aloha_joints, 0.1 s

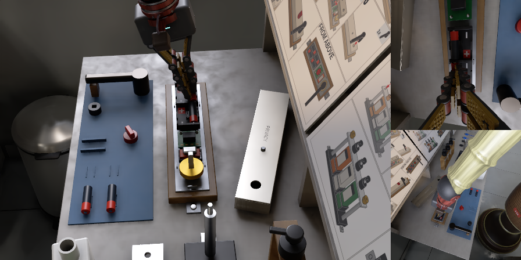R joints 8 37 17 96 -19 18 -46, 662 -116 49, 19 -13 -97, -80 56 -23, 0. Torso joints 256. Camera 219 -725 707, 42 56 -72, 79 -62 -2
[0.138, 0.645, 0.297, 1.681, -0.332, 0.323, -0.795, 0.00, 0.256]

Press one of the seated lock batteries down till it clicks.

[0.140, 0.668, 0.301, 1.663, -0.339, 0.316, -0.790, 0.00, 0.255]
